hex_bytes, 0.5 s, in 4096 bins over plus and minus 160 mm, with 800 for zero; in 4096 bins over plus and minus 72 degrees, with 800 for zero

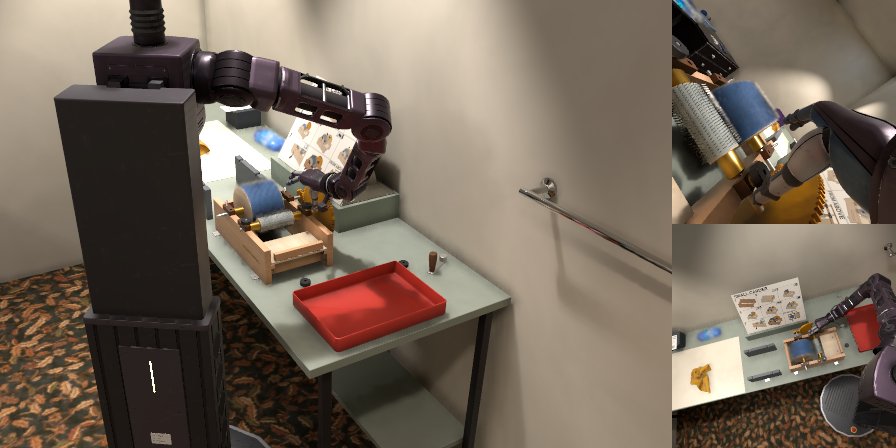R -83 804 1700, -31 79 53, -68 -57 46, 81, tips 12 -10 103, 20 89 104, 5 90 106, -9 34 56, -18 33 50. Base. Camera 963, 1 47 88, 100 -1 0

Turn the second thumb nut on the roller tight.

8DB8FE86D8008008000008008008008008008008008008008008008008008008007FE7FF7FF
